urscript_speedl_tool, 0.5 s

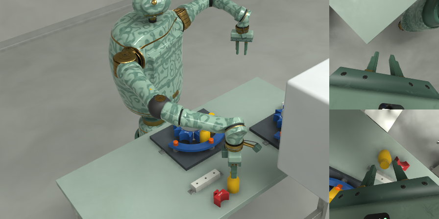R 168 1150 1131, 0 100 0, -8 0 -100, 47. L 319 1094 1945, 0 100 -1, -96 0 28, 30. Base. Camera 1244, -5 59 80, 100 8 0

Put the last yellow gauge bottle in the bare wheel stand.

speedl(in_tool([0.000, 0.002, 0.034, 0.00, 0.00, 0.02]), a=5) # right
rq_move(239) # right
speedl(in_tool([0.000, 0.000, 0.000, 0.00, 0.00, 0.00]), a=5) # left
rq_move(185) # left
set_base([0.000, 0.000, 0.000])
